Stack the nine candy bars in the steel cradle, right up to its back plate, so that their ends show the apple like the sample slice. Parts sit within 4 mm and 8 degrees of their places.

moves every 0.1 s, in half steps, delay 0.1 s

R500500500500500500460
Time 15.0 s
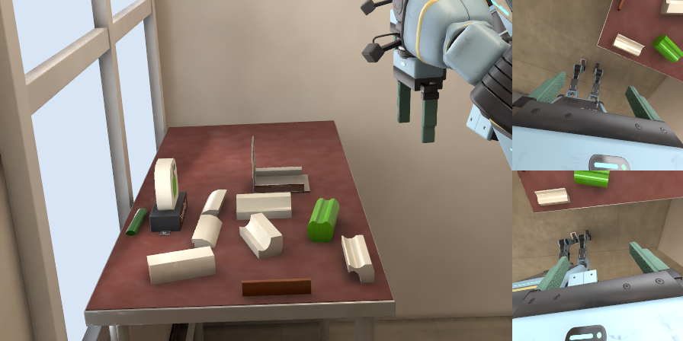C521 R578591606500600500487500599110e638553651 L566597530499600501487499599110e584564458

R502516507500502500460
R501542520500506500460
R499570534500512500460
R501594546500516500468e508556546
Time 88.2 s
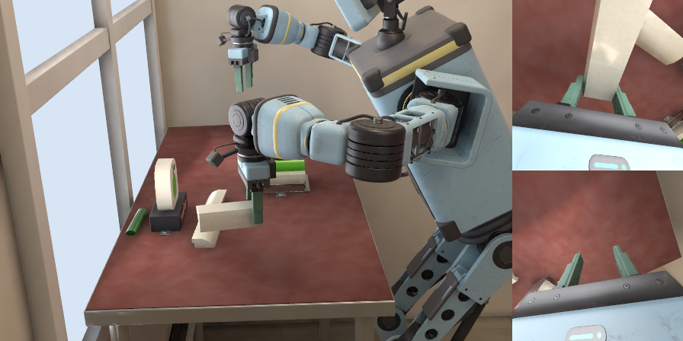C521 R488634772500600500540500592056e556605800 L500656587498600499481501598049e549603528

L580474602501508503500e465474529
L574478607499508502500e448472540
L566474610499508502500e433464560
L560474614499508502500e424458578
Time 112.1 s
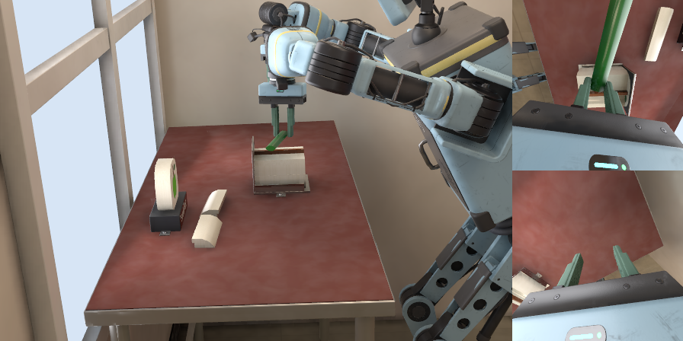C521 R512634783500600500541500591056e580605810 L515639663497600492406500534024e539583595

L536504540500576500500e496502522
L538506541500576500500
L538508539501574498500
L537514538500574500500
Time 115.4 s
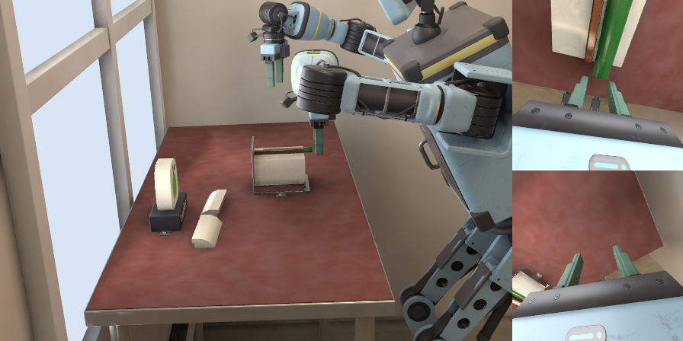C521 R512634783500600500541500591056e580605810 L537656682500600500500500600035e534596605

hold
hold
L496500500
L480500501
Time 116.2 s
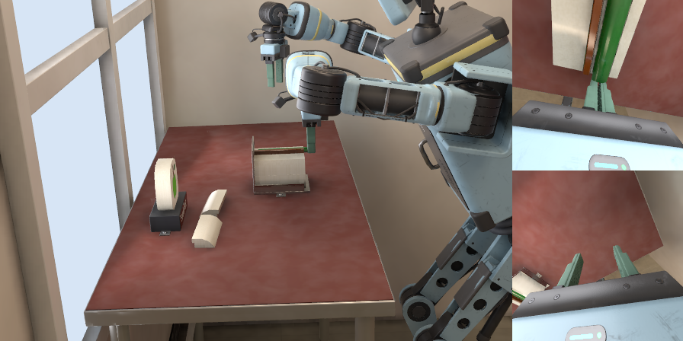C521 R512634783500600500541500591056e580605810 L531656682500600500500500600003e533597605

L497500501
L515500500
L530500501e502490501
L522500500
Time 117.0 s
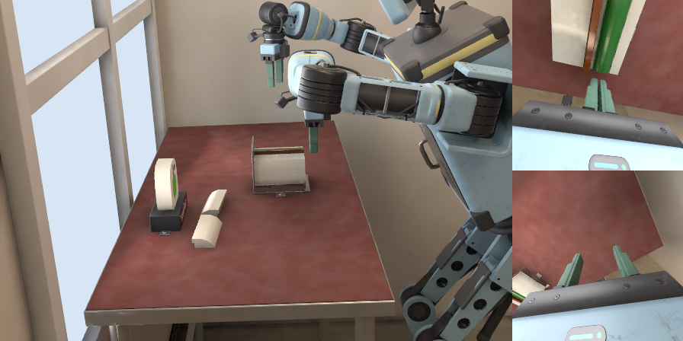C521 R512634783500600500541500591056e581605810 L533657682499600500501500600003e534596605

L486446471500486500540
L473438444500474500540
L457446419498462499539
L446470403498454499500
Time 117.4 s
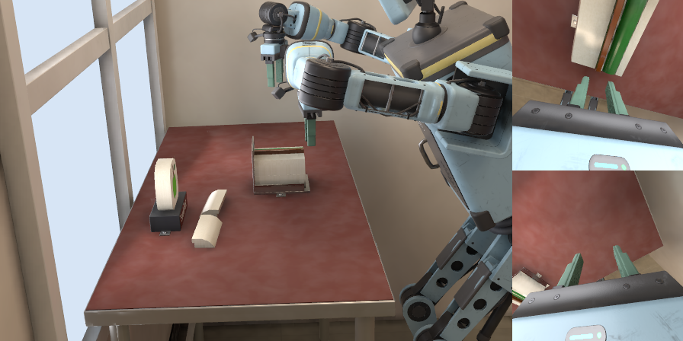C521 R512634783500600500541500591056e581605810 L529646673499600500486500599046e536590594

L439496399500450500500e523500414
L434514401500450500500e525504420
L430520404500450500500
L427524407500450500500
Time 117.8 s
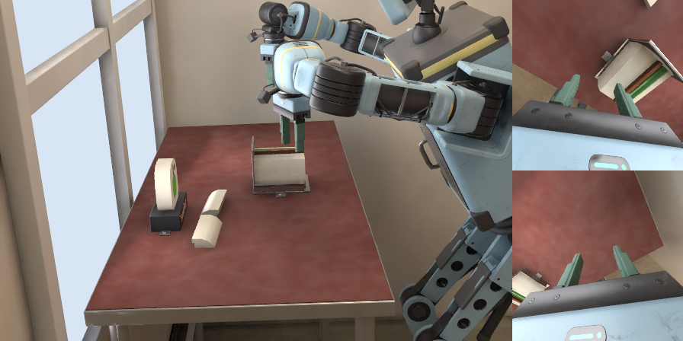C521 R512634783500600500541500591056e581605810 L515645651500600500450500587063e541591577

L426528410500450500500
L420530413498448499500
L416528418497448501500
L413528421499450502500
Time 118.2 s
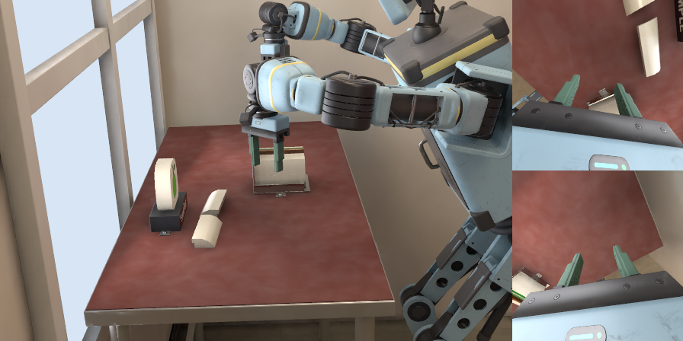C521 R512634783500600500541500591056e581605810 L498651631501600500420501560063e544597569

L410526424499450502500
L408528427499450502500
L408526434499452502500e481512531
L421522445500460500500
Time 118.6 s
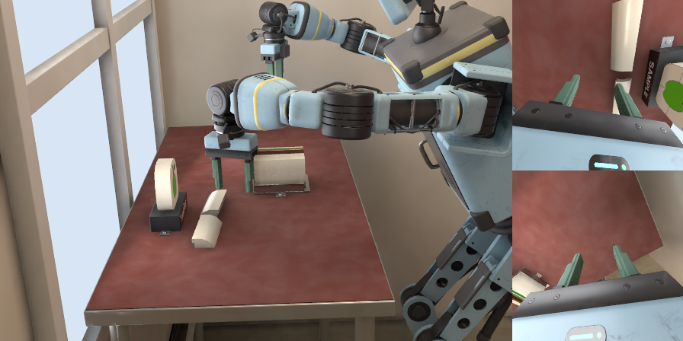C521 R512634783500600500541500591056e580605810 L478657614500600500403500526063e541601572

L439514463499472502500
L466508482499486502500
L490502498499496502500
L499500502
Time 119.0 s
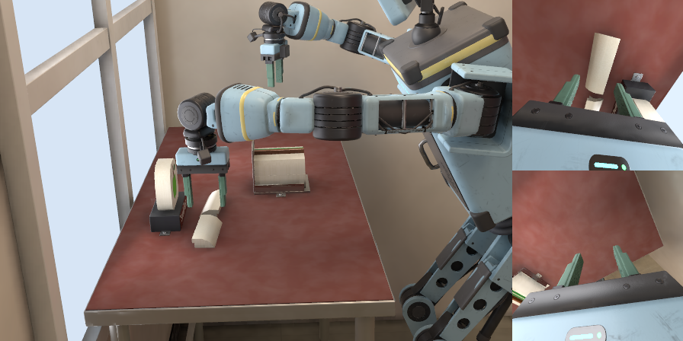C521 R512634783500600500541500591056e580605810 L468660606500600500400500508063e539603578

hold
hold
hold
hold
L498526493
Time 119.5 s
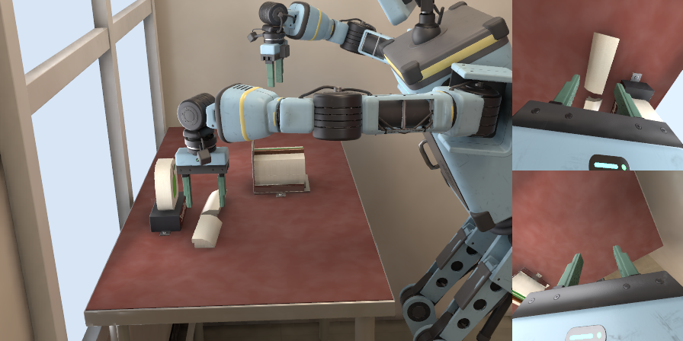C521 R512634783500600500541500591056e580605810 L468660606500600500400500508063e539603577

L497554486
L499568487
L498564493
L499542497
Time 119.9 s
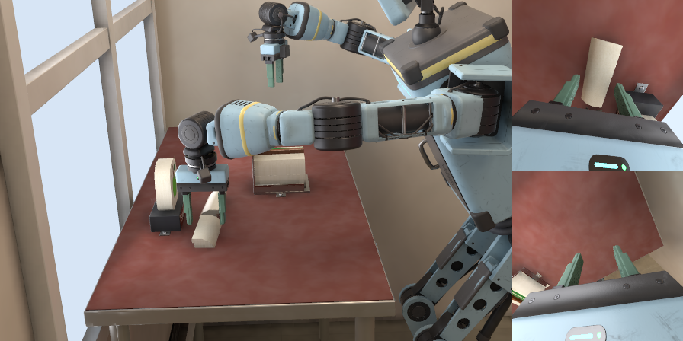C521 R512634783500600500541500591056e580605810 L467672604500600500400500508063e539608577

L500518500
hold
hold
hold
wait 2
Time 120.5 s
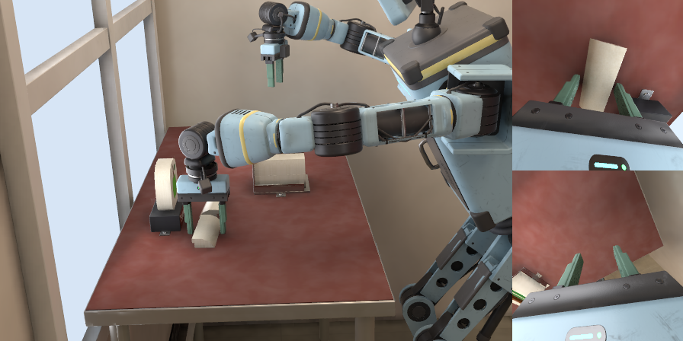C521 R512634783500600500541500591056e580605810 L467676604500600500400500508063e538611577

L500500500500502500477
hold
hold
hold
hold
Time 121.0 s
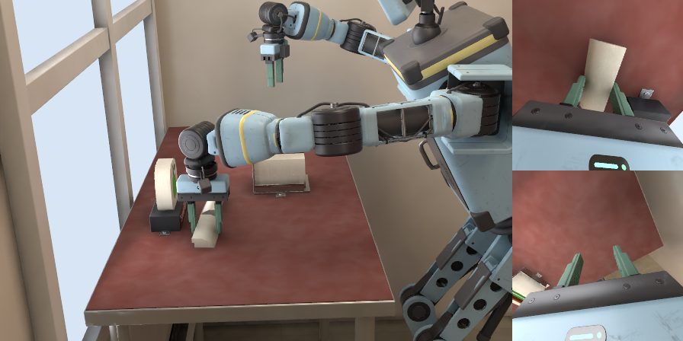C521 R512634783500600500541500591056e580605810 L467675604500600500400500509044e538610577

hold
L515506500500504500497
L543506495500514500500
L571506494500524500500
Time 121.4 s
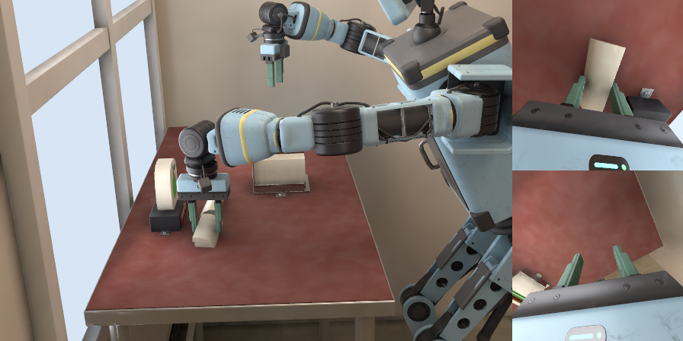C521 R512634783500600500541500591056e580605810 L469675604500600500401500511043e540609573

L593506494501530498500
L601506499501534498500
L604506504503538499500e550490434
L601506510503538499500
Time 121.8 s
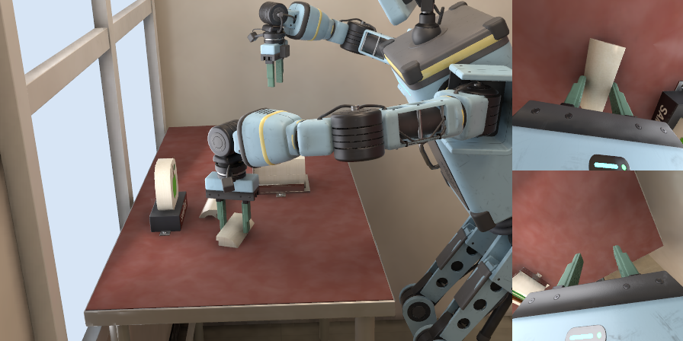C521 R512634783500600500541500591056e580605810 L486675603500600499405500531043e548608560

L600506518501538498500
L600506524501540498500
L597506532501542498500
L592506539501542498500e517496483
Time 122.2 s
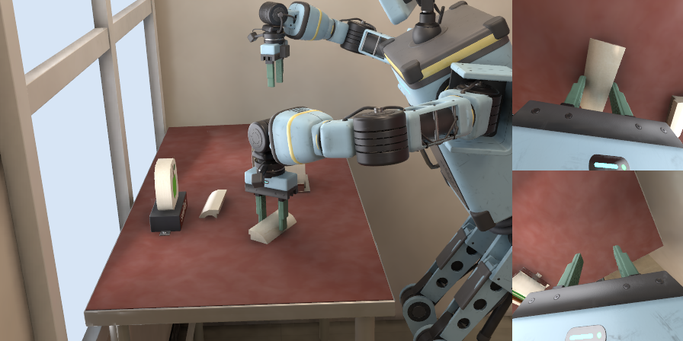C521 R512634783500600500541500591056e581605810 L507675607499600500418500557043e557607550

L589506546501540498500
L586506555501540498500
L579506561501542498500
L574506568503542497500
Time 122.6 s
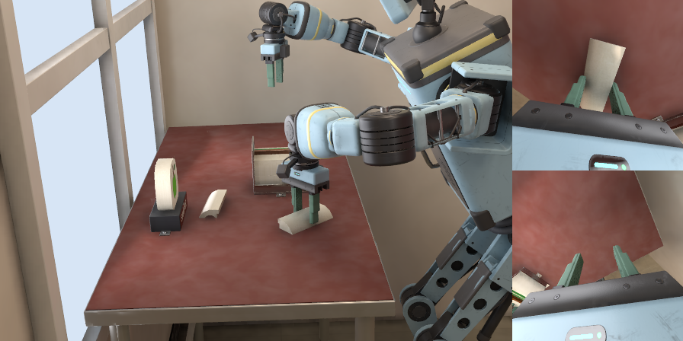C521 R512634783500600500541500591056e581604810 L526675617499600499439500579043e558606549

L569504575503542497500e461496545
L565504580503540499500e453494554
L558504583503538499500e449500570
L552504587503538499500e447504580
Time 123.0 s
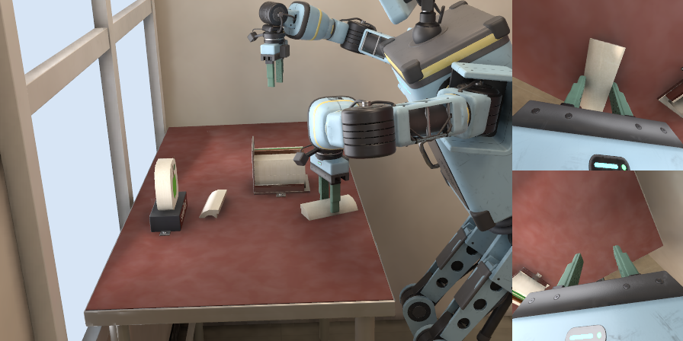C521 R512635783500600500541500591056e580605810 L542675635500600499469501595043e547605562

L548504592503538499500e447502595
L541506587501534498500
L532504577503528499500
L520504553503518499500
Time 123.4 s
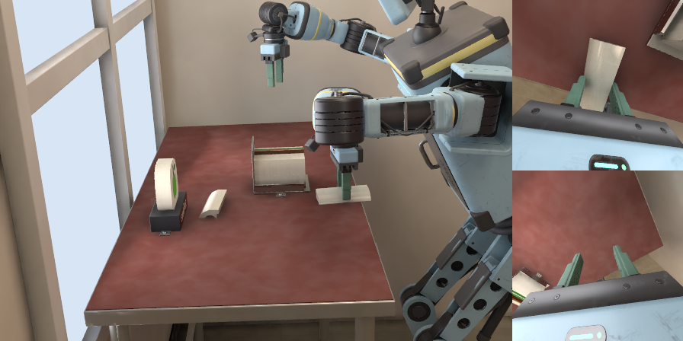C521 R512634783500600500541500591056e580605810 L551675653500600499496501600043e537605582

L510504523503508499500
L504504506503502499521
hold
hold
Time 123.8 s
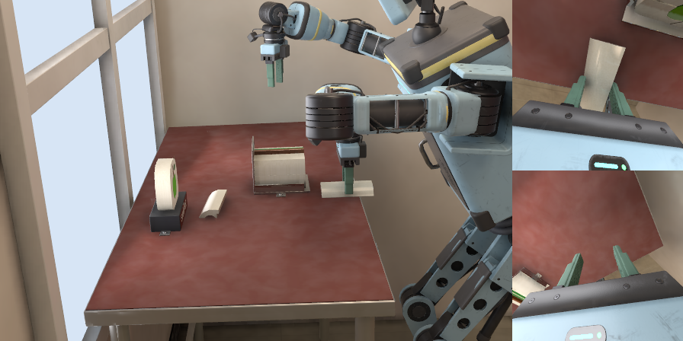C521 R512634783500600500541500591056e580605810 L553675658500600499501501600045e536605586

hold
L513500499
L536500497
L553500495
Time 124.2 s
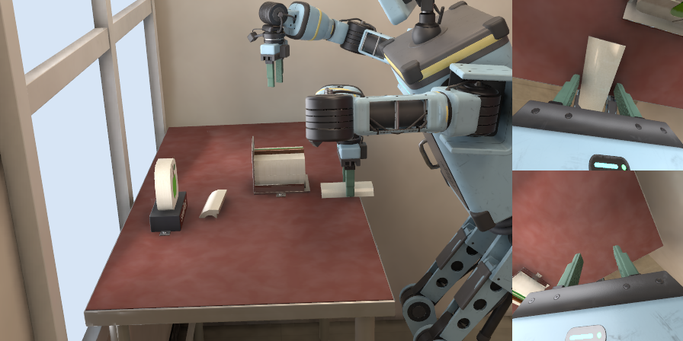C521 R512634783500600500541500591056e580605810 L554676658500600500501500600064e536606586

L560498496
L546498497e495496517
L522500498e498494510
hold
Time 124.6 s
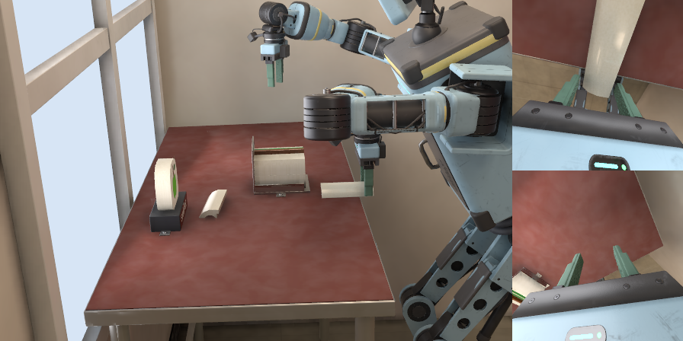C521 R512634783500600500541500591056e580605810 L566675657500600500501500600064e535606589

hold
hold
hold
L498504499500500500497
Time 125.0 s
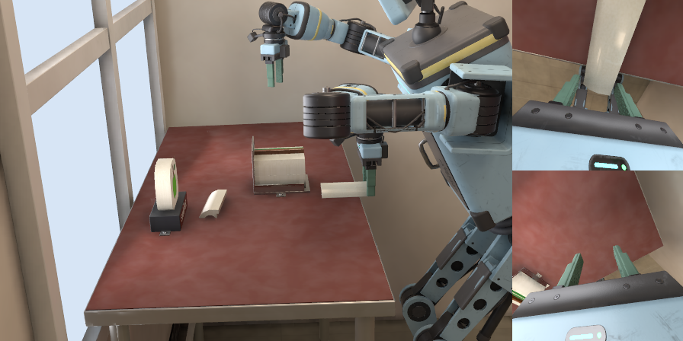C521 R512634783500600500541500591056e580605810 L566676657500600500501500600064e535606589

L498510499500500500497
L499516497
L501520498500500500460
L500514500500500500460
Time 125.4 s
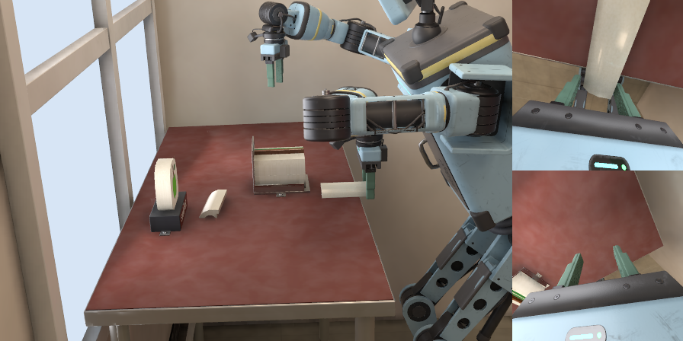C521 R512634783500600500541500591056e580605810 L566679657500600500501500600049e535608589

L500504500500500500460
L500504500500500500490
L500500500500500500490
L500488500503500499490
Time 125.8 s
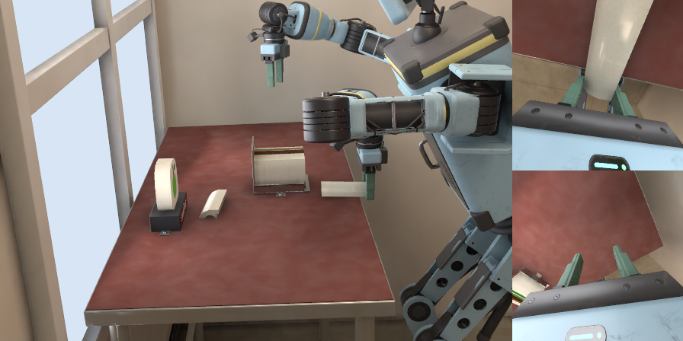C521 R512634783500600500541500591056e581605810 L566679657500600499501501600048e534608589

L497470501
L490440505500500500500
L482416508
L471400512e512436492
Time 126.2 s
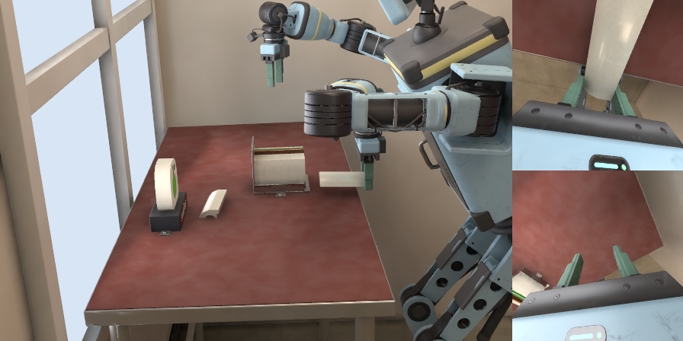C521 R512634783500600500541500591056e581605810 L564667658500600500501500600048e536601587

L460398514e513436494
Re499498502 L439412523e511452500
L418434532e504474512
L403462539e496490520
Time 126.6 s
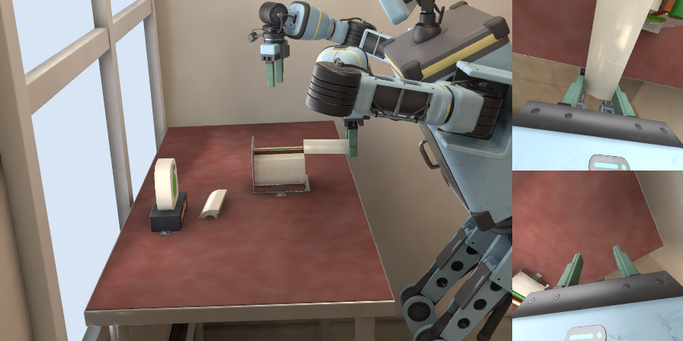C521 R512635783500600500540500591056e581604810 L554649662501600500501500600048e538591586

L398486540
L417506532
L440514521
L468512511500500504500
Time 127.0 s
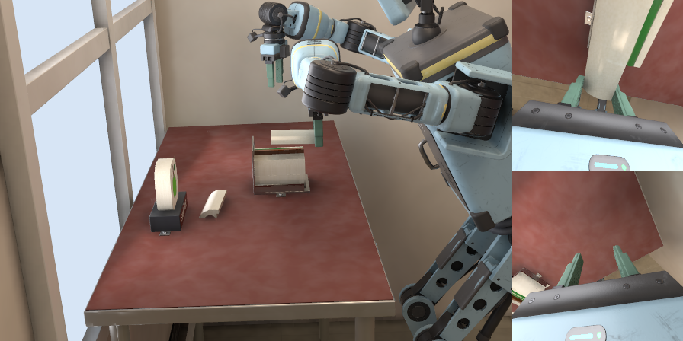C521 R512634783500600500541500591056e581604811 L534647669501600500501500600048e536592592

hold
hold
hold
L499500502
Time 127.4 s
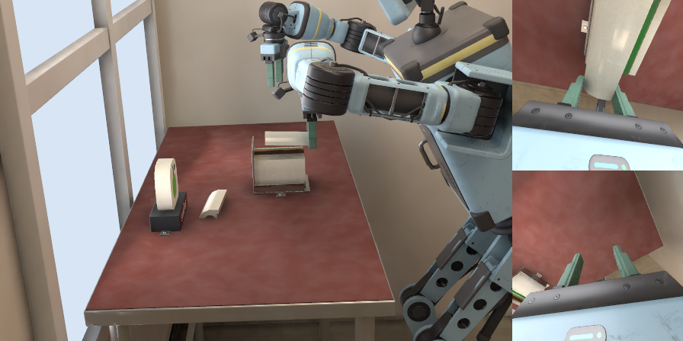C521 R512634783500600500541500591056e581604810 L532648670499600500501500600048e536593594

hold
hold
hold
L497508497497500492500
L492518493494500487500
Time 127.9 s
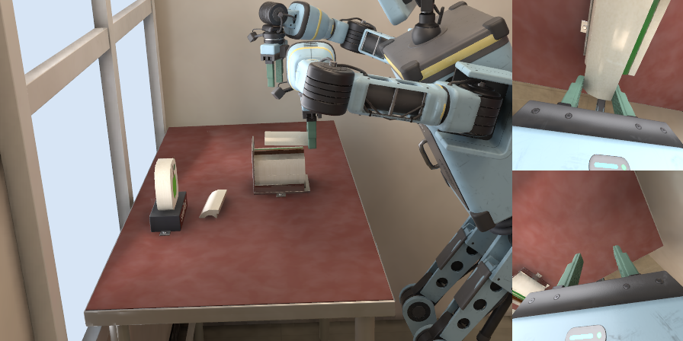C521 R512634783500600500541500591056e581604811 L532648670499600500501500600048e536593594

L493528495
L499530497
L501522503
L500512504
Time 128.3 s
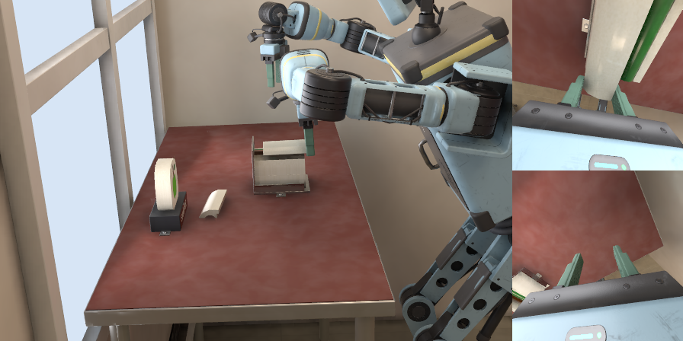C521 R512634783500600500541500591056e581604810 L531653669506600498501502600048e535597594

L500510504
L499510502
L499506502
L500504500501500498510
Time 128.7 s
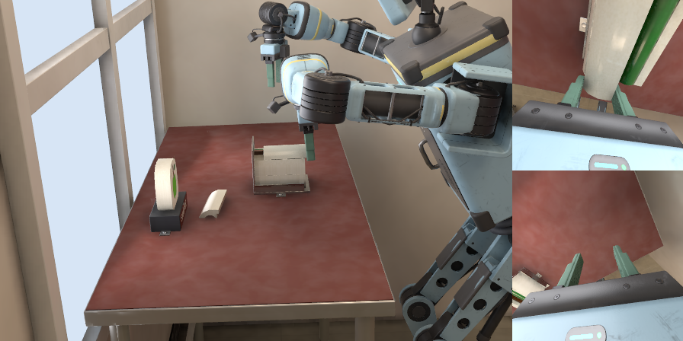C521 R512634783500600500541500591056e581604810 L530656670505600498501502600048e534598595

L500502500499500497500
hold
hold
L504500500502500501500
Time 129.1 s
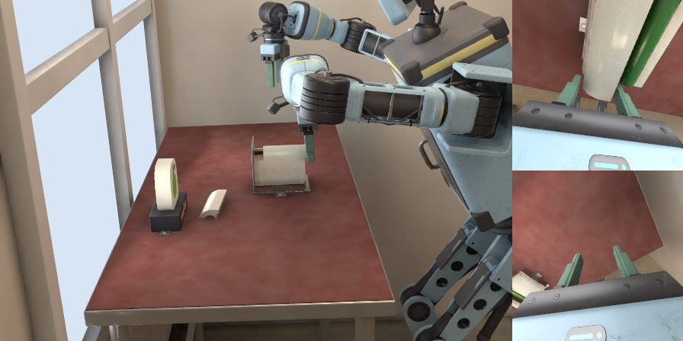C521 R512634783500600500541500591056e581604811 L530656670506600497501503600058e534598596

L523494501504500506500
L540490501505500510500
L530492499503500508500e505482493
hold
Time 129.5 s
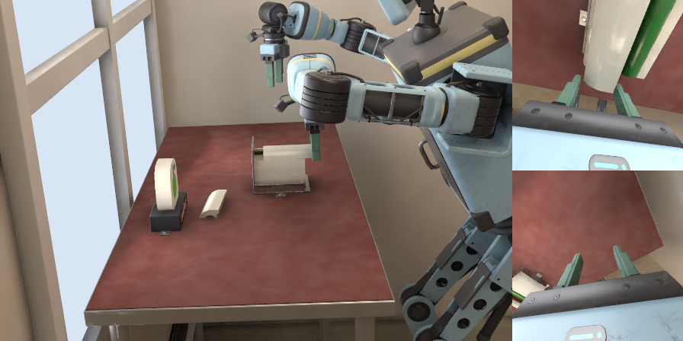C521 R512634783500600500541500591056e581604810 L535655670501600499501501600058e535597594

hold
L500502500500500500460
L500500500500500500460
L500498500500500500460
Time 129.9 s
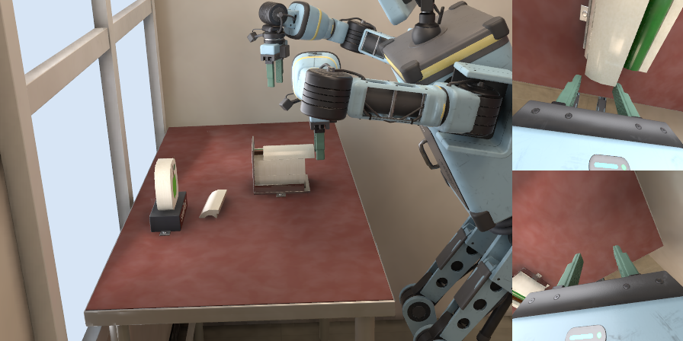C521 R512634783500600500541500591056e581604811 L537655670500600500501500600049e535596594

L500500500500500500472
hold
hold
L497500501
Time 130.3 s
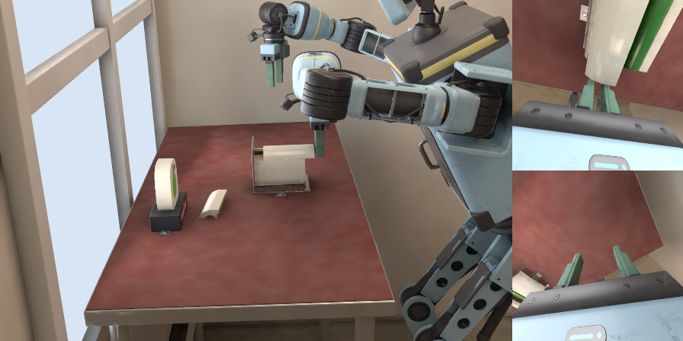C521 R512634783500600500541500591056e581604811 L536655670500600500501500600013e535596594

L482500502
L465500501
L463500501
L470500499
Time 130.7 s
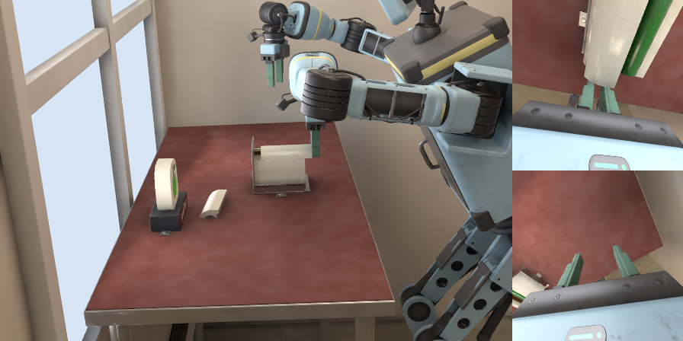C521 R512634783500600500541500591056e581604811 L533655670500600500501500600013e535596594

L483500500
L498500499
L513500499
L528500500
